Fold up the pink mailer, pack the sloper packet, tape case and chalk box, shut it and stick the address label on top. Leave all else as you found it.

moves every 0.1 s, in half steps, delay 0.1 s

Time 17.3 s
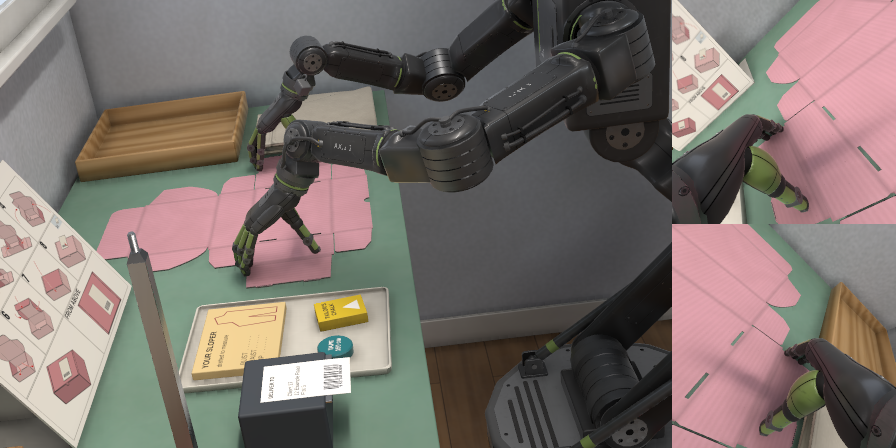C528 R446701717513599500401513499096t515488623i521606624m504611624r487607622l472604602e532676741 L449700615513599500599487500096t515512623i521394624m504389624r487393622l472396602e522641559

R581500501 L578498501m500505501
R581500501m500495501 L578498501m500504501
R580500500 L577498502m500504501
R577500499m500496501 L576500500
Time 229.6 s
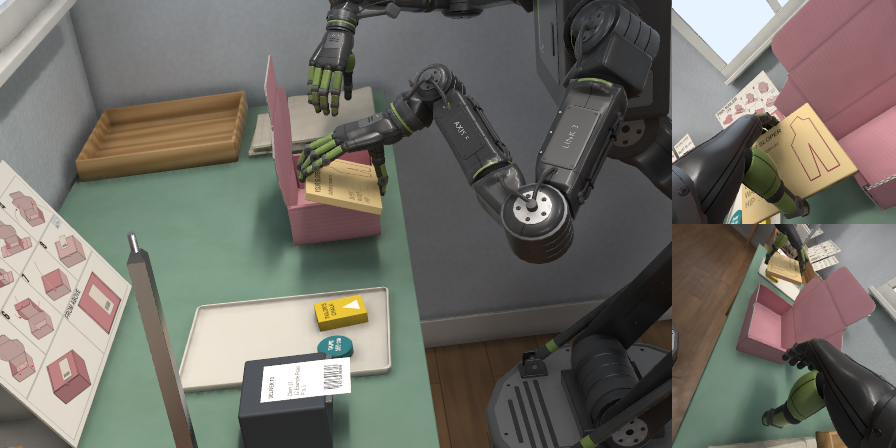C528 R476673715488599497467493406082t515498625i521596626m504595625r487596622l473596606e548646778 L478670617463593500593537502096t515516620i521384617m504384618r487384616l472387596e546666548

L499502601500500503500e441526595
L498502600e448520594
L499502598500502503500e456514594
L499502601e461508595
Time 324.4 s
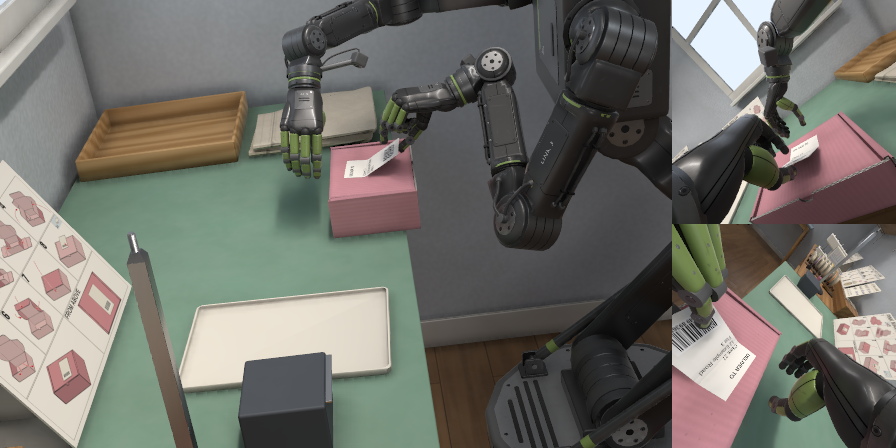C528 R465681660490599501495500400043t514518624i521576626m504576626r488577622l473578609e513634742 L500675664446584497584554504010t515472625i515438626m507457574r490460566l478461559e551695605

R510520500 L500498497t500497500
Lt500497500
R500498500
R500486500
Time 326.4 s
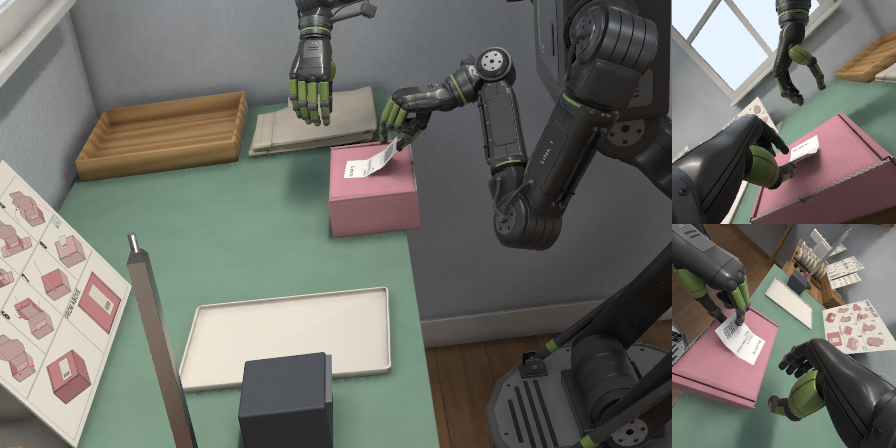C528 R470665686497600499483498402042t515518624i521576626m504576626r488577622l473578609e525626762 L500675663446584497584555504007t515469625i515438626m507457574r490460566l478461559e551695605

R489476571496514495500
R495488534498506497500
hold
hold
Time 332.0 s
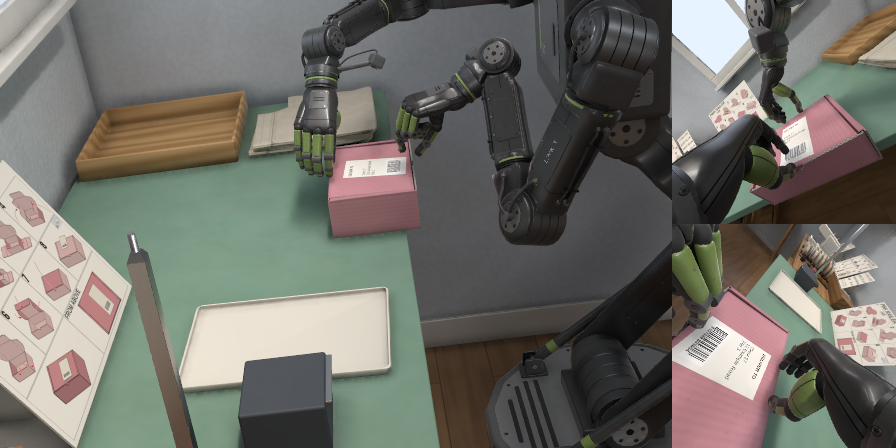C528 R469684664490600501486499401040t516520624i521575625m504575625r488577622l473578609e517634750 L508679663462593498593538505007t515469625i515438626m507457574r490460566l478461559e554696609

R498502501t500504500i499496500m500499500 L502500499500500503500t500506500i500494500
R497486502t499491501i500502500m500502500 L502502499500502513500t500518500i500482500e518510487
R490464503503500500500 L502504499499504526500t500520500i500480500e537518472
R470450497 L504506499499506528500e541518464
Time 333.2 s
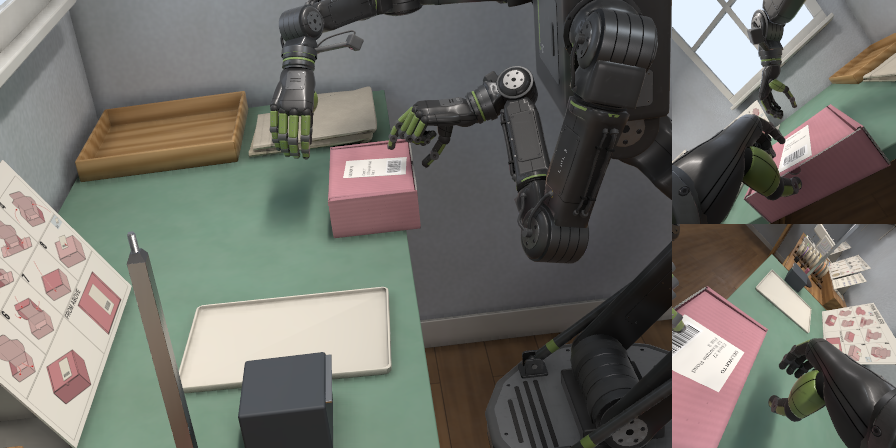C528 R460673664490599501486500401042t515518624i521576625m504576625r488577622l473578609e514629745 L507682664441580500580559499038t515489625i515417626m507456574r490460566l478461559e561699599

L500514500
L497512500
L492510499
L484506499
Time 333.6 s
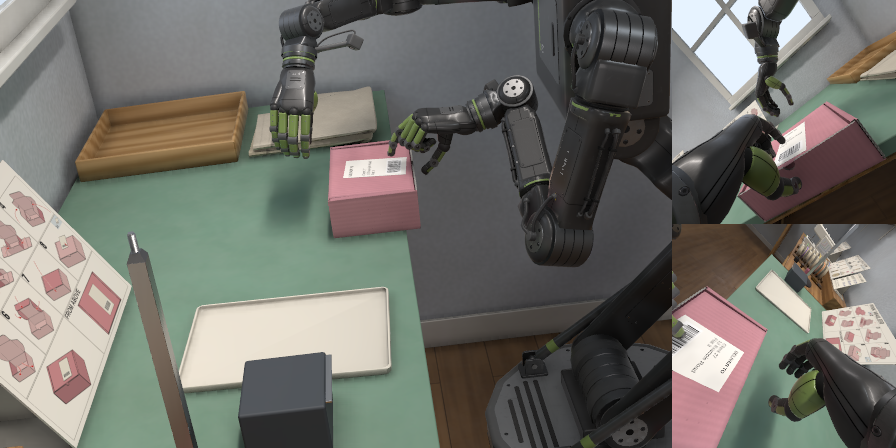C528 R460673664489599501486500401042t515518624i521576625m504576625r488577622l473578609e514629745 L507685664440580501580560499038t515489625i515417626m507456574r490460566l478461559e562699596

L477502500
L466498498
L458498497
L449498499
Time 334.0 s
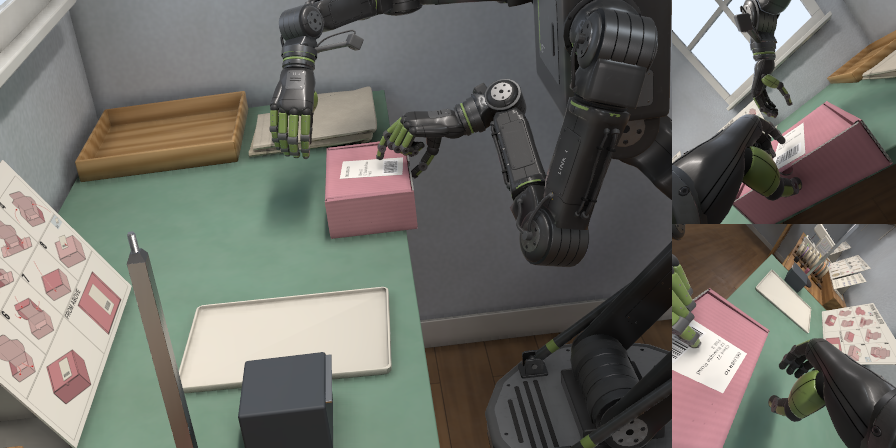C528 R460673664489599501486500401042t515518624i521576625m504576625r488577622l473578609e514629745 L501686664440580501580560499039t515490624i515417626m507456574r490460566l478461559e560698595

L444498499
L449498499t500499500
L459498499t500498500
L472498499
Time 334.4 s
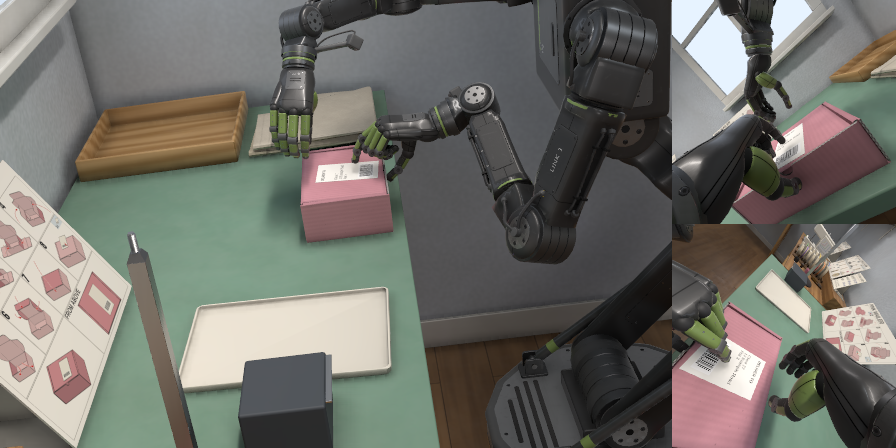C528 R460673664489599501486500401042t515518624i521576625m504576625r488577622l473578609e514629745 L489686664440580501580560499039t515490624i515417626m507456574r490460566l478461559e555696595

L485496496500500503500
L509486488499500506500
L527476472500500510500
L526470445501500512500
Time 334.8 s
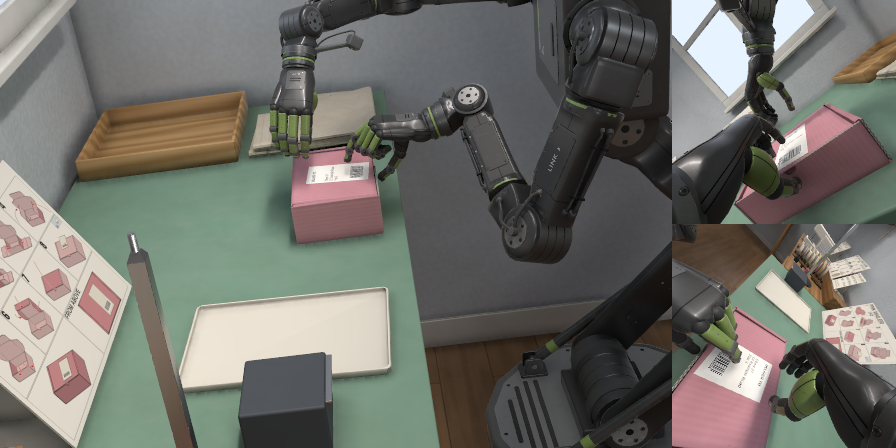C528 R460673664489599501486500401042t515518624i521576625m504576625r488577622l473578609e514629745 L488684662438579500579562499037t515489624i515417626m507456574r490460566l478461559e553695594

L514468422501500514500t500501500
L501468409500500517500e512478403
L493472408500500517500
L484476409500500517500
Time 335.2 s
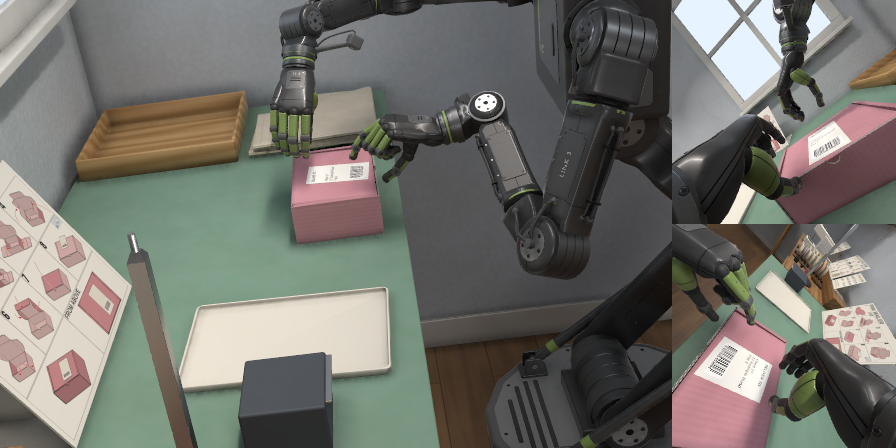C528 R460673664489599501486500401042t515518624i521576625m504576625r488577622l473578609e514629745 L489677646430571501571570499038t515489624i515417626m507456574r490460566l478461559e557694579

R507500500 L477482410499500518500
R527502499 L475486411499500518500
R548504501 L472486411499500516500
R561504501 L471484412501500514500
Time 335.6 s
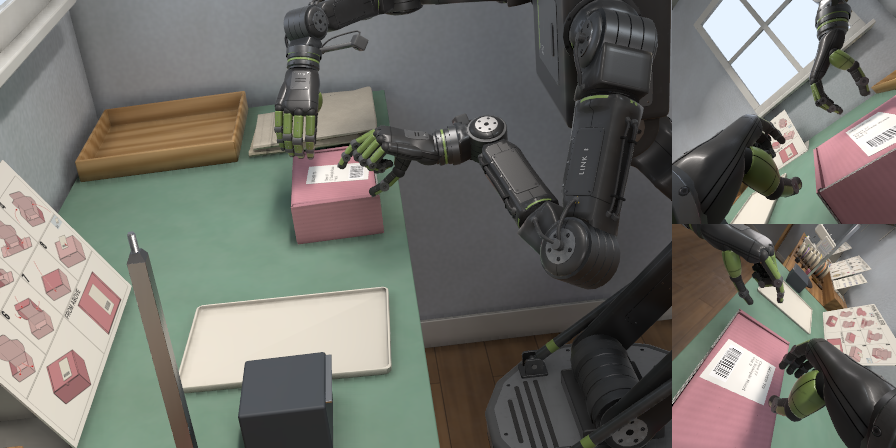C528 R463674664489599501486500401042t515518624i521576625m504576625r488577622l473578609e515630746 L484674626421562501562579499038t515489624i515417626m507456574r490460566l478461559e562684557

R558504501 L471484412500500513500
R537502499 L471484412500500513500
L471482419500500510500
R503500500 L481488449499500506500
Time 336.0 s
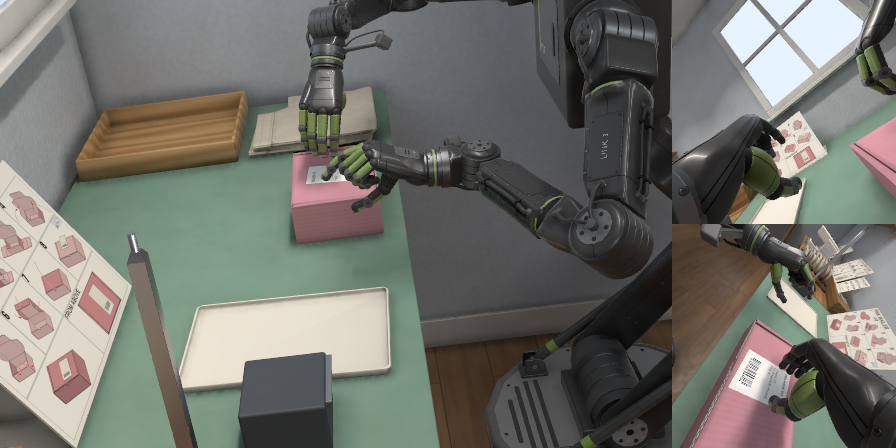C528 R473674664489599501486500401042t515518624i521576625m504576625r488577622l473578609e518630752 L477671607416554501554584499038t515489624i515417626m507456574r490460566l478461559e569671540

R501498502
L503498500
hold
hold
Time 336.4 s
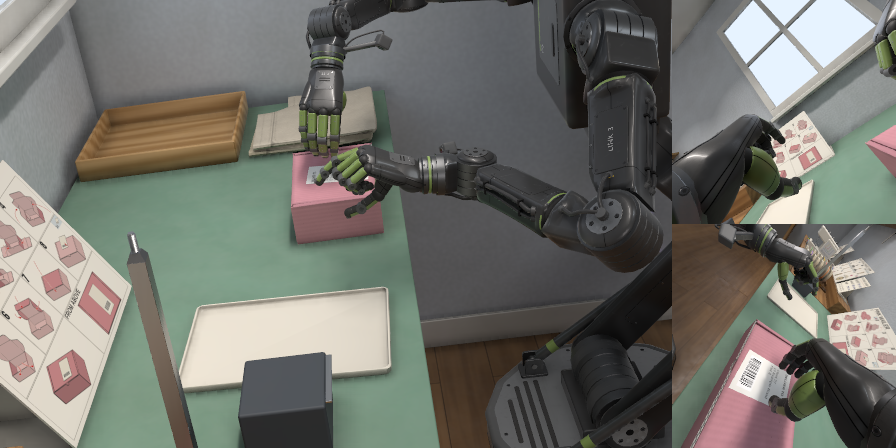C528 R473675664489599501486500401042t515518624i521576625m504576625r488577622l473578609e518630752 L475670602415553501553585499038t515489624i515417626m507456574r490460566l478461559e571665536

hold
R502498503
R501498504 L502498503
hold
hold
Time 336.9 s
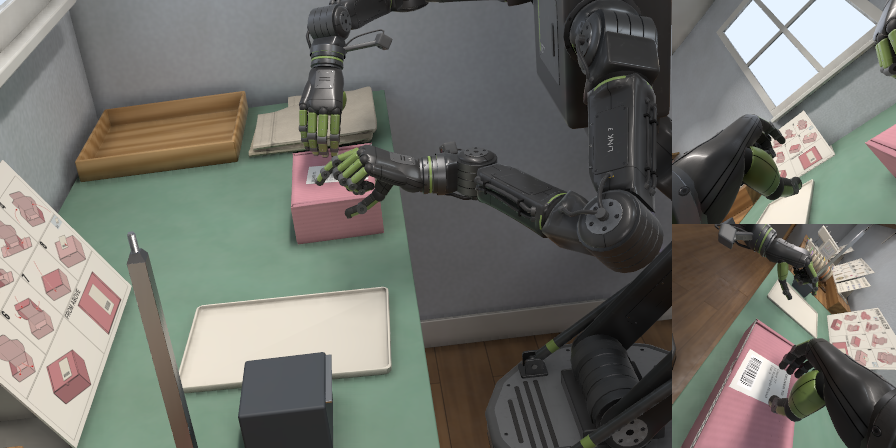C528 R473674664489599501486500401042t515518624i521576625m504576625r488577622l473578609e518630752 L475670603415553501553585499038t515489624i515417626m507456574r490460566l478461559e571666536

L501498502
hold
R505512496e499496498
R506534488500498500500e496508491
R506544485
R506542491
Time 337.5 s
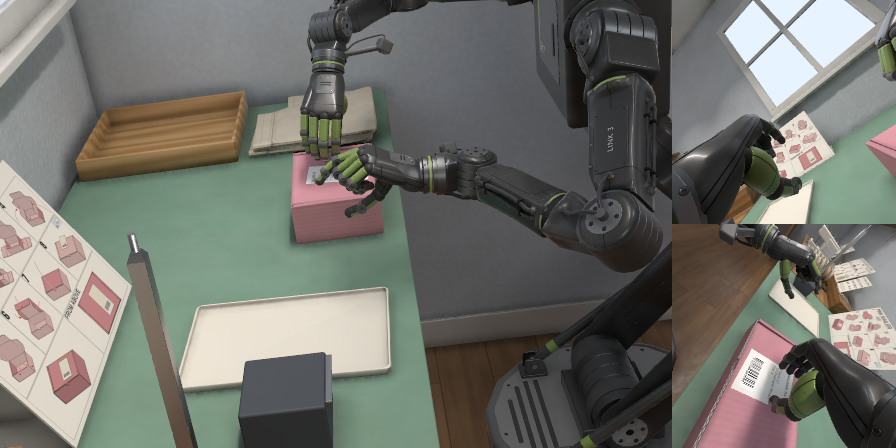C528 R473678663489599501486500401042t515518624i521576625m504576625r488577622l473578609e517630751 L475670603415553501553585499038t515489624i515417626m507456574r490460566l478461559e571666536

R510528497
R520512500
R530502500
R536502501i500500501
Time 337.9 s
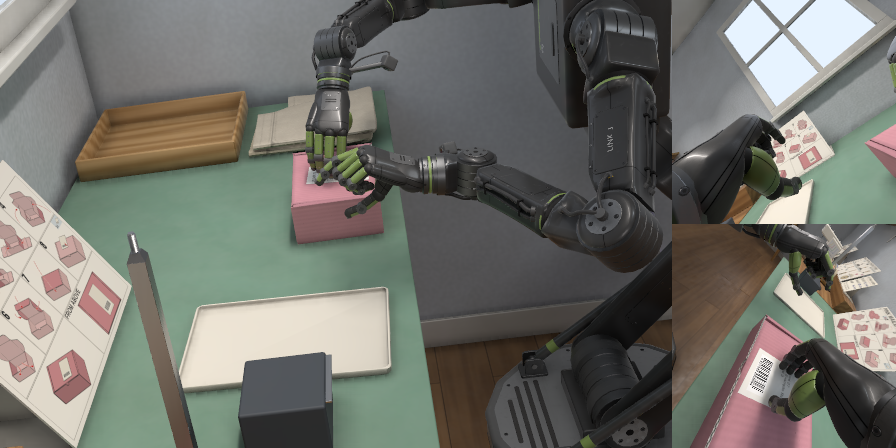C528 R475684662489599501486500401042t515518624i521576625m504576625r488577622l473578609e518634751 L475670603415553501553585499038t515489624i515417626m507456574r490460566l478461559e571666536

R536502501
R531500501
R524502502
hold
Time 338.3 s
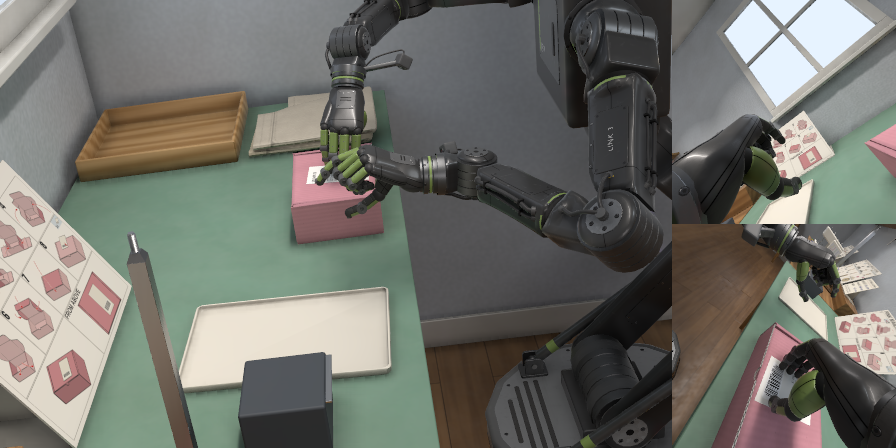C528 R482684661489599501486499401042t515518624i521576626m504576625r488577622l473578609e519634754 L475670603415553501553585499038t515489624i515417626m507456574r490460566l478461559e571666536

R505488504
R504466505
R494448519500502500500
R482446546500504497500
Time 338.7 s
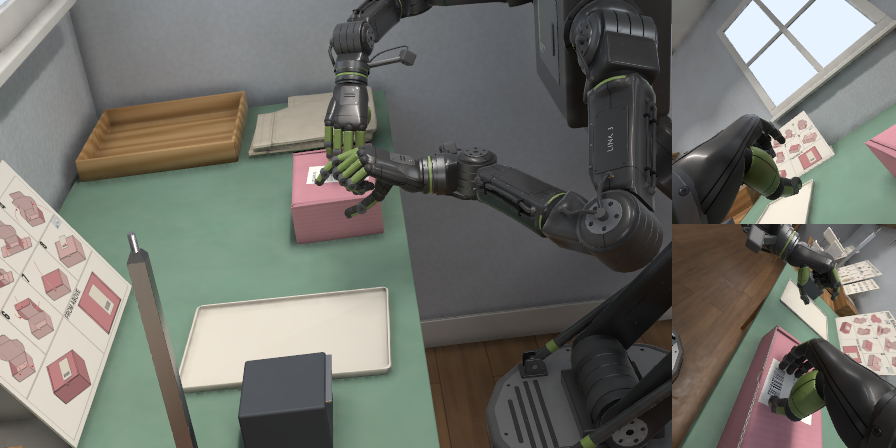C528 R483681662489599501487500401042t515518624i521576626m504576625r488577622l473578609e519632754 L475670603415553501553585499038t515489624i515417626m507456574r490460566l478461559e571666536

R472450566499504496500e521472534
R470450573499504496500e523476533 Le500502500
R472456576498506494500e525484533
R476462581498510494500
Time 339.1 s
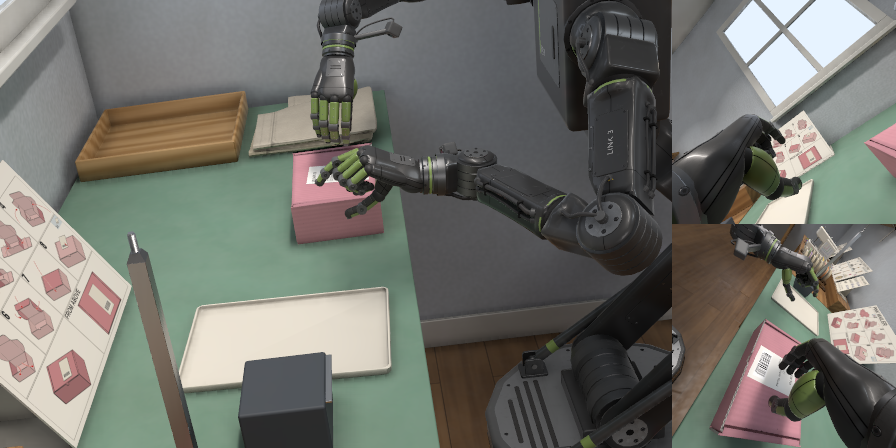C528 R478671674492600501484500401042t515518624i521576626m504576625r488577622l473578609e523627761 L475670603415553501553585499038t515489624i515417626m507456574r490460566l478461559e571666536

R481474584498512494500
R482472586496512495500
R482476586495512494500
R482476586495512494500
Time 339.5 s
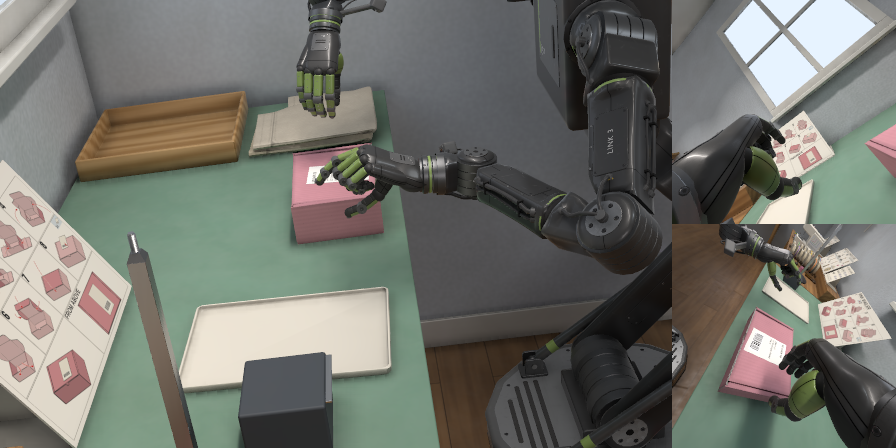C528 R473664691496600499476498403042t515518624i521576626m504576625r488577622l473578609e531626769 L475670603415553501553585499038t515489624i515417626m507456574r490460566l478461559e571666536

R487480565498510497500
R496490531
hold
R502498499500500500500
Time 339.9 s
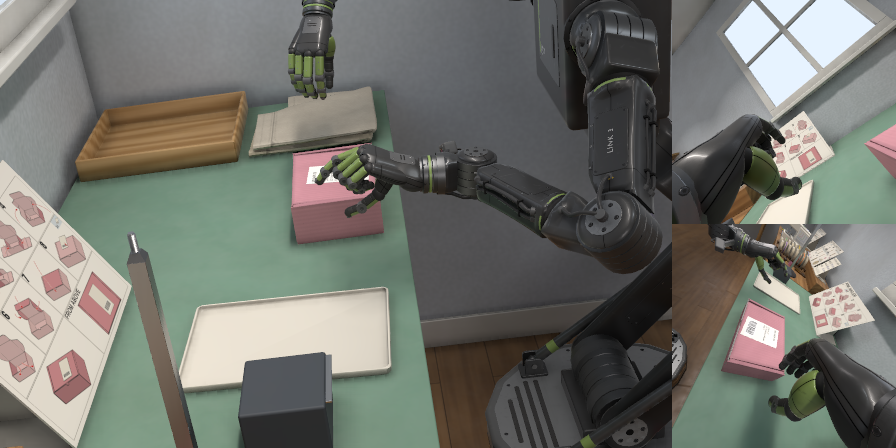C528 R470661705499600497469496405042t515518624i521576626m504576625r488577622l473578609e535626773 L475670603415553501553585499038t515489624i515417626m507456574r490460566l478461559e571666536

hold
hold
hold
hold
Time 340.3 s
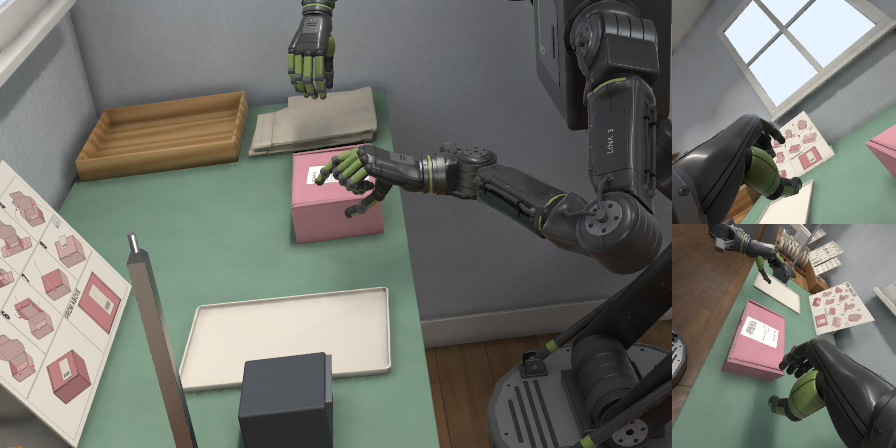C528 R470661705499600497469496405042t515518624i521576626m504576625r488577622l473578609e535626773 L475670603415553501553585499038t515489624i515417626m507456574r490460566l478461559e571666536

hold
hold
hold
hold
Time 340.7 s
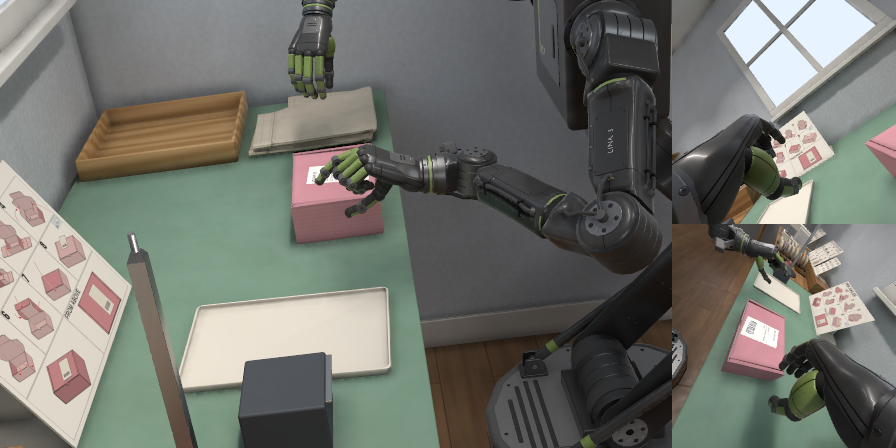C528 R470661705499600497469496405042t515518624i521576626m504576625r488577622l473578609e535626773 L475670603415553501553585499038t515489624i515417626m507456574r490460566l478461559e571666536

hold
hold
hold
hold
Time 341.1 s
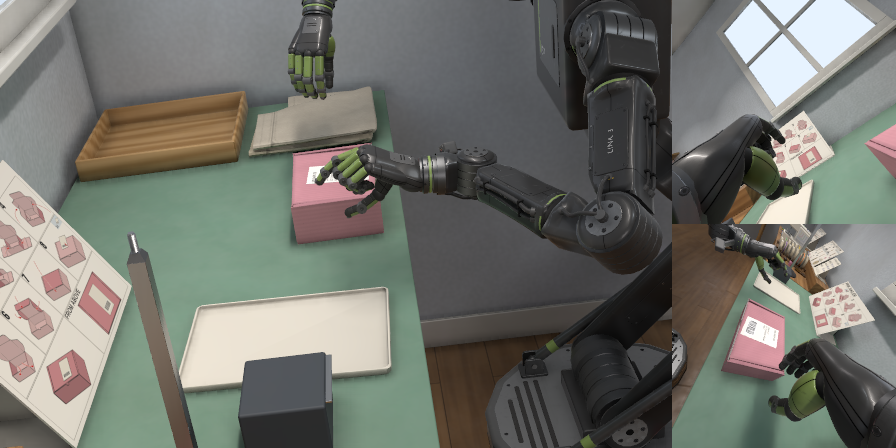C528 R470661705499600497469496405042t515518624i521576626m504576625r488577622l473578609e535626773 L475670603415553501553585499038t515489624i515417626m507456574r490460566l478461559e571666536

done
